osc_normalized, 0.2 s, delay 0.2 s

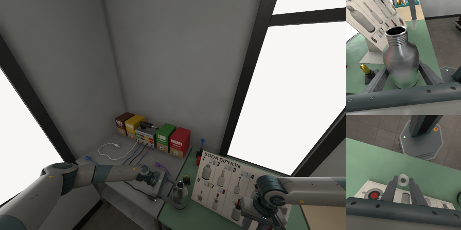R 307 -332 112, -15 7 -99, 38 92 0, 36. L 487 -66 59, -26 -82 -50, -95 31 0, 85. Base. Camera 145 -7 777, 87 -4 -49, -5 -100 0

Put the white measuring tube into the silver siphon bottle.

[0.172, 0.249, 0.164, 0.000, 0.000, 0.000, 0.53, 0.000, 0.000, 0.000, 0.000, 0.000, 0.000, -0.16, 0.000, 0.000, 0.000]
